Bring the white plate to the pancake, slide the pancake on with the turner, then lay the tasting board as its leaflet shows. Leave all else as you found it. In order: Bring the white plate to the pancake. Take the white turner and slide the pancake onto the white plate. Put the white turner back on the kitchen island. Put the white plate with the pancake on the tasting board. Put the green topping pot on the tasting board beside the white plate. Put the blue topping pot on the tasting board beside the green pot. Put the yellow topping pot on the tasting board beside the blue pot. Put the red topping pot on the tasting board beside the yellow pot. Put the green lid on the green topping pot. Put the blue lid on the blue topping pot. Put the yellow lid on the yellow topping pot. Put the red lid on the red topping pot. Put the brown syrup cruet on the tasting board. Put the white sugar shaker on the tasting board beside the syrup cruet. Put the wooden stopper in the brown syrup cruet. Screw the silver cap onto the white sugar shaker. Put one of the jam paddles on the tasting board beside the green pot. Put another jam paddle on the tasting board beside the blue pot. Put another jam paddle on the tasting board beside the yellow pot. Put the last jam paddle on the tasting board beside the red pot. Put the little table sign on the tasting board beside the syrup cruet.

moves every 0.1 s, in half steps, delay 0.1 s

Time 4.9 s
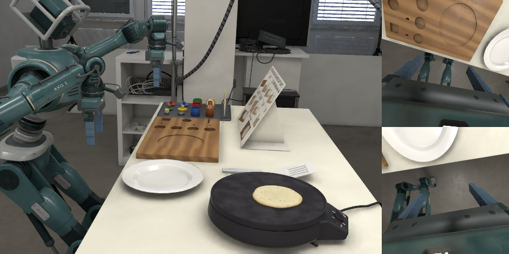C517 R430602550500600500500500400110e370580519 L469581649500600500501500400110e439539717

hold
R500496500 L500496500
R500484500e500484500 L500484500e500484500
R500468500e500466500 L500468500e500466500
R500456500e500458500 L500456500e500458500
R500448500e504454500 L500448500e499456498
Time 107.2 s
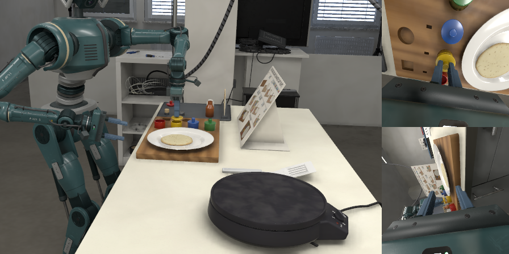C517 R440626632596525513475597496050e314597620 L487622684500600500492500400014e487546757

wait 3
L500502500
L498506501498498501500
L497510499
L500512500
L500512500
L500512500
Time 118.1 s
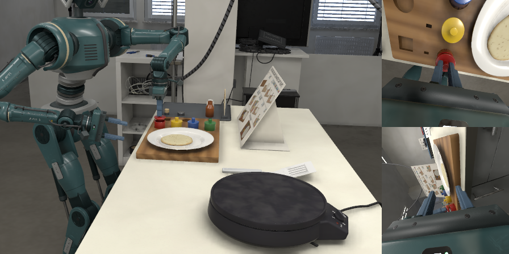C517 R440626632596525513475597496050e314597621 L469623685500600500492500400014e487547756

L501512502499500498500
L500510500
L500510500
L500512500
L500508500
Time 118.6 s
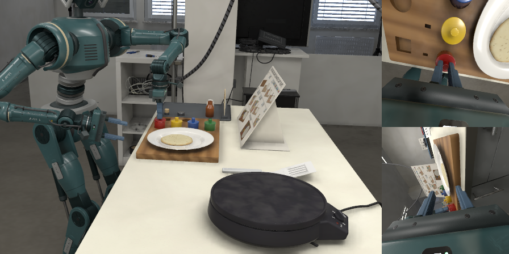C517 R440626632596525513475597496050e314597621 L469626685500600499492499400014e487548756

L500500500
hold
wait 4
L500500500500500500510
hold
hold
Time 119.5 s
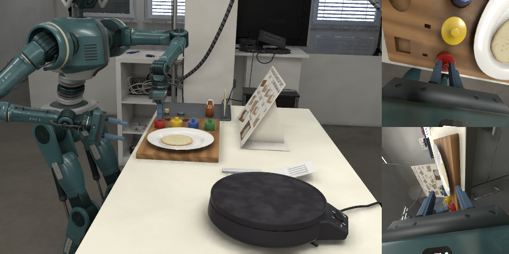C517 R440626632596525513475597496050e314597621 L469627685500600499492499400018e487549755

hold
hold
L500488500
L500470500
L508450508
L519438520
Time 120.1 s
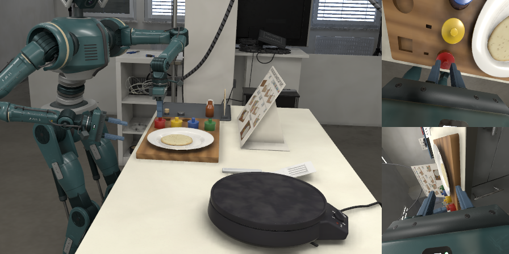C517 R440626632596525513475597496050e314597621 L469624685500600499492499400024e487547756

L537450541
L557478563
L569496575
L569500577503500501534
L569500575
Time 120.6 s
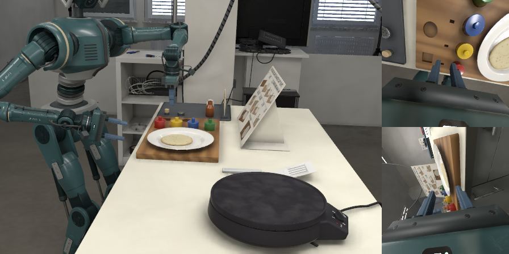C517 R440626632596525513475597496050e314597620 L483614700500600499492499400024e486543773

L570500574e483498563
L571502576e481498562
L569500577e480502556
L568500573e481502547
L568500573
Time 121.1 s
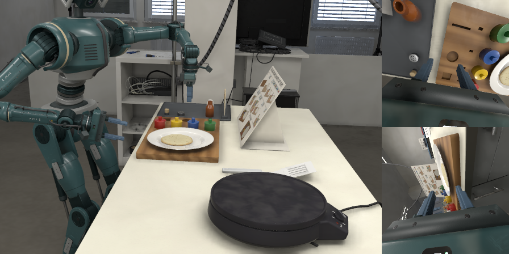C517 R440626632596525513475597496050e314597621 L503614722500600500492500400058e481543791

L569500575
L569500575
L564502571
L559500562
L544504549
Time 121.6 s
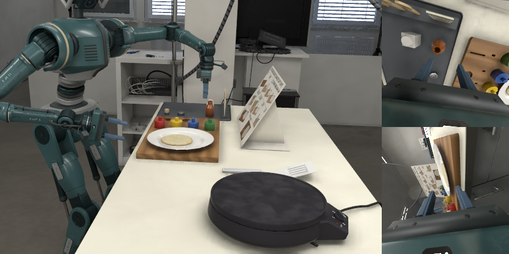C517 R440626632596525513475597496050e314598621 L522614742500600500492500400058e477545801

L527510528
L513508514
L503504503
hold
L500500500
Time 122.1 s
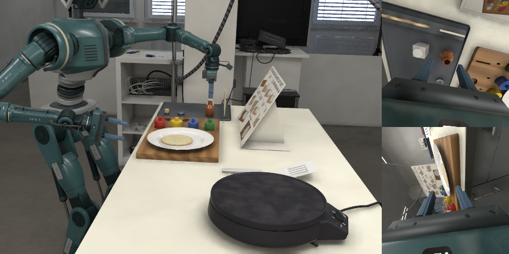C517 R440626632596525513475597496050e314598621 L527615747500600500492500400058e476546802

hold
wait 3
L498514494
L496532491
L497546493e508508488
L499552498
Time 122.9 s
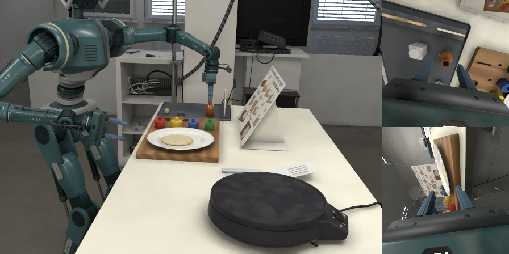C517 R440626632596525513475597496050e314598621 L526619746500600500493500400058e477547801

L500552500500500500500
L498552501
L500540500
L500526500
L500512500
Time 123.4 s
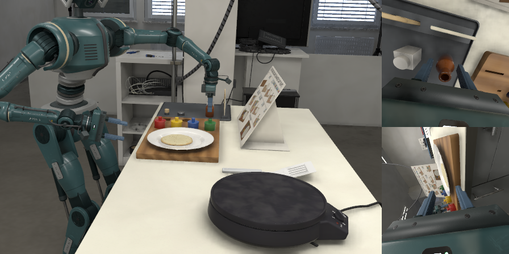C517 R440626632596525513475597496050e314597621 L526633746500600500493500400058e478551798

hold
hold
L500500500500500500460
L500500500500500500460
L500500500500500500460
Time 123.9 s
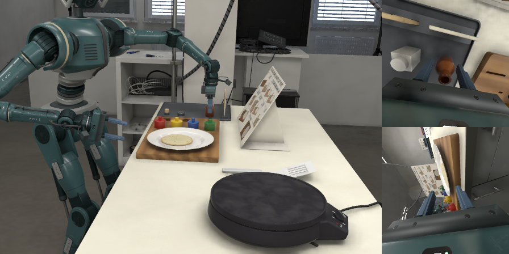C517 R440626632596525513475597496050e314597621 L526634746500600500493500400051e478552798

L500500500500500500460
L500500500500500500490
L500500500500500500490
L500496500500500500490
L499482498
L494466492
L477464471
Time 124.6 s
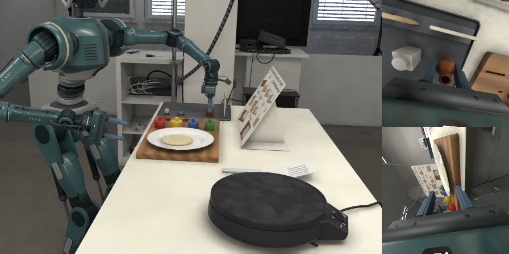C517 R440626632596525513475597496050e314597621 L526632746500600500493500400041e478551798

L459468448
L445482432
L438492424e514492470
L434500419e517490463
L437500422
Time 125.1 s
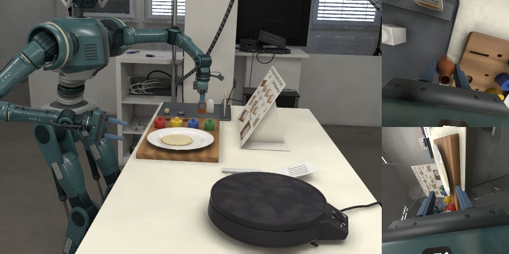C517 R440626632596525513475597496050e314597621 L514626731500600501492501400041e480548795

L441500427
L447500436
L464504456
L478508474
L491508489
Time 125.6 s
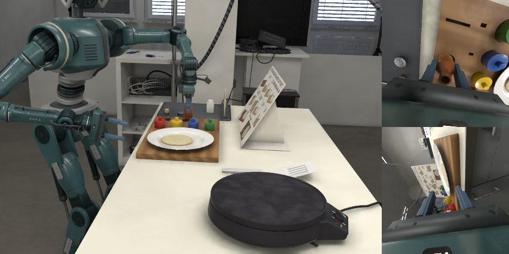C517 R440626632596525513475597496050e314597621 L500626714500600501492501400041e484548784

L497504497498500501500
hold
hold
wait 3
L502500499
L503504501
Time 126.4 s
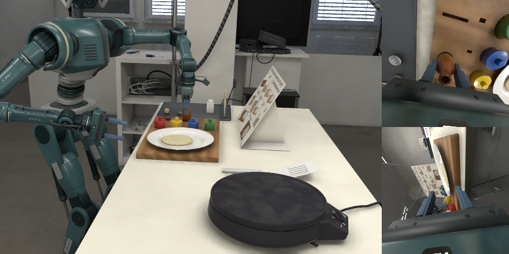C517 R440626632596525513475597496050e314597621 L498627712500600500493500400041e484549783

L501508502
L501510502
L500510500
L499510498
L500510500
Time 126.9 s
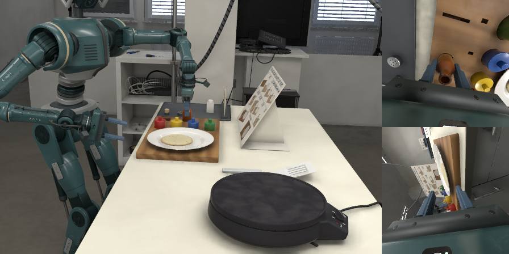C517 R440626632596525513475597496050e314597621 L499630712500600500493500400041e484550783

L500510500
L500510500
L500510500
L500506500
hold
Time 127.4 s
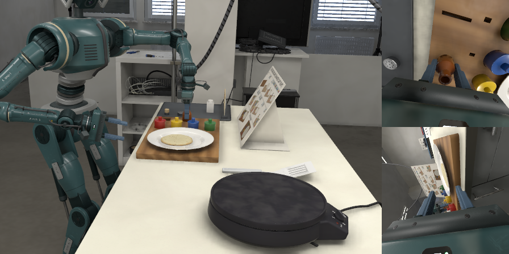C517 R440626632596525513475597496050e314597621 L498633712500600500493500400041e485552782

hold
L500502500500500500513
hold
hold
hold
L500490500
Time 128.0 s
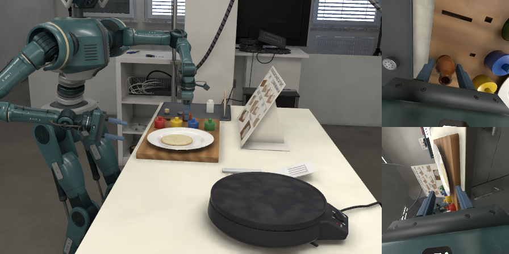C517 R440626632596525513475597496050e314597621 L498633712500600500493500400054e485552782

L500474500
L500452500
L500434500
L502420504
L505414511e493456514
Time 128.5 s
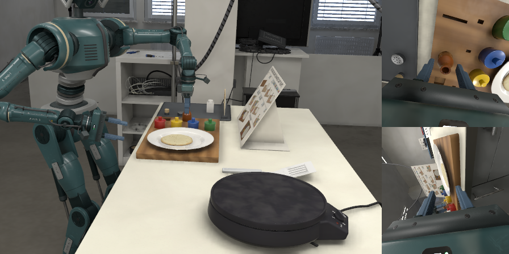C517 R440626632596525513475597496050e314597621 L499623712500600500493500400054e484548784

L516430532
L533464564
L545492585
L548500588
L548500588502500499500
